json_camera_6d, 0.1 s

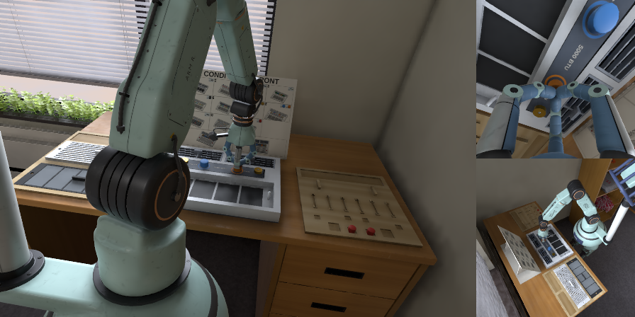R -1 20 891, -9 84 53, 12 -52 85, 2, tips 0 -8 133, 8 5 133, -8 4 133. Base. Camera 562, 7 -84 -54
{"arm": {"position": [-0.001, 0.020, 0.891], "rotation": [-0.988, -0.144, 0.055, 0.123, -0.518, 0.846], "gripper": 0.002, "thumb": [0.000, -0.008, 0.133], "index": [0.008, 0.005, 0.133], "middle": [-0.008, 0.004, 0.133]}, "base": [0.000, 0.000, 0.000]}

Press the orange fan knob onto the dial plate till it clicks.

{"arm": {"position": [-0.001, 0.020, 0.891], "rotation": [-0.988, -0.144, 0.055, 0.123, -0.518, 0.846], "gripper": 0.000, "thumb": [0.000, 0.000, 0.128], "index": [-0.003, -0.001, 0.126], "middle": [0.003, -0.002, 0.125]}, "base": [0.000, 0.000, 0.000]}
